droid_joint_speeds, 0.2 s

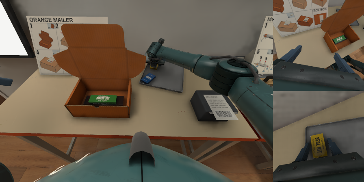R joints 81 7 -92 49 -133 60 67, 726 -92 25, 65 -14 -74, -20 -98 0, 59. L joints -18 66 57 116 -80 93 -20, 367 428 212, 55 -39 -74, -57 -82 0, 110. Torso joints 349. Base. Head 2 47. Camera 109 3 427, 68 2 -73, 3 -100 0

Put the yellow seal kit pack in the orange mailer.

[0.00, 0.00, 0.00, -0.01, 0.00, 0.00, 0.00, 0.83, 0.00, 0.00, 0.00, 0.00, 0.00, 0.00, 0.00, 0.00, 0.000, 0.000, 0.000, 0.00, 0.00, 0.00]
